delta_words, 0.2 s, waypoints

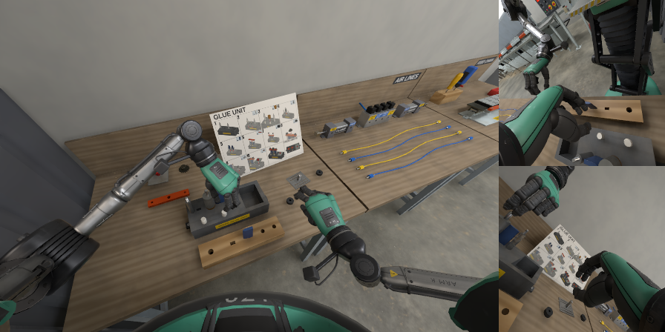R 157 473 288, -13 71 69, -33 -69 64, 19, tips 15 30 124, 24 64 125, 6 64 125, -10 40 66, -22 39 59. L -78 462 279, -5 100 -3, -82 -2 57, 23, tips 15 -28 124, 24 -66 125, 7 -65 125, -10 -40 66, -21 -39 60. Base. Head -2 47. Camera 657, 0 74 68, 100 0 0

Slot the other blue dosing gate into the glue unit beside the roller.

R right 0 open 1r500500500l500500500 L right 20 down 16 near 11 cw 9 tipright 1 close 1t500500500i500501500m500501500l500500500 B500500500
